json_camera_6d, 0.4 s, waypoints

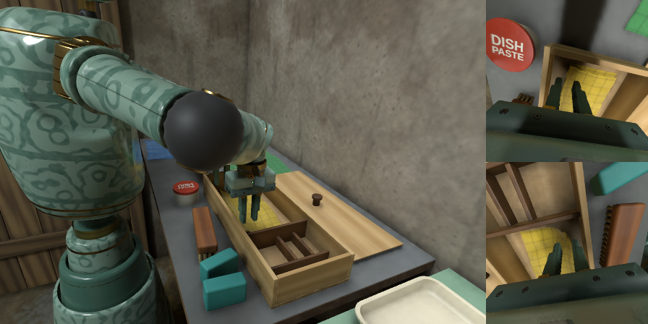R 14 133 684, -3 92 39, -92 12 -38, 20. L -67 56 862, -3 92 38, 92 -13 38, 20. Base. Camera 1263, 3 -92 -39
{"right": {"position": [0.014, 0.133, 0.684], "rotation": [0.394, 0.371, -0.841, -0.918, 0.125, -0.375], "gripper": 0.020}, "left": {"position": [-0.067, 0.056, 0.862], "rotation": [-0.397, -0.361, 0.844, 0.917, -0.126, 0.377], "gripper": 0.020}, "base": [0.000, 0.000, 0.000]}

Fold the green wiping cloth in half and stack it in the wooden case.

{"right": {"position": [0.027, 0.081, 0.669], "rotation": [0.394, 0.371, -0.841, -0.918, 0.123, -0.376], "gripper": 0.020}, "left": {"position": [-0.055, 0.002, 0.844], "rotation": [-0.396, -0.363, 0.843, 0.917, -0.125, 0.378], "gripper": 0.020}, "base": [0.000, 0.000, 0.000]}
